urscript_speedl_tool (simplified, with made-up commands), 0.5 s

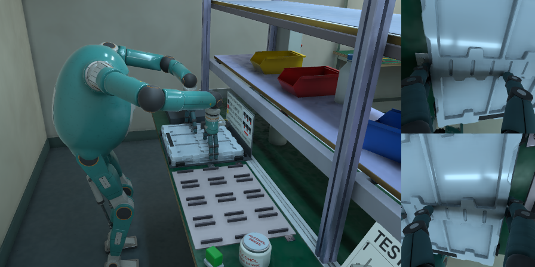R 47 666 1361, -5 98 18, 24 19 -95, 126, tips 0 -75 145, 12 75 146, -12 74 146. L -35 668 1581, 5 99 -16, 25 -17 -95, 126, tips 0 75 145, 12 -74 147, -12 -74 146. Base. Camera 709, 1 40 91, 100 -1 0

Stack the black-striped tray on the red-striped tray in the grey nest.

right: speedl(in_tool([0.000, 0.032, -0.009, 0.05, 0.01, -0.01]), a=5)
right: rq_move(16)
right: set_thumb([0.000, 0.000, 0.000])
right: set_index([0.000, 0.000, 0.000])
right: set_middle([0.000, 0.000, 0.000])
left: speedl(in_tool([0.000, -0.028, -0.009, -0.04, 0.00, 0.00]), a=5)
left: rq_move(16)
left: set_thumb([0.000, 0.003, -0.001])
left: set_index([0.000, 0.001, -0.002])
left: set_middle([0.000, 0.000, 0.000])
set_base([0.000, 0.000, 0.000])
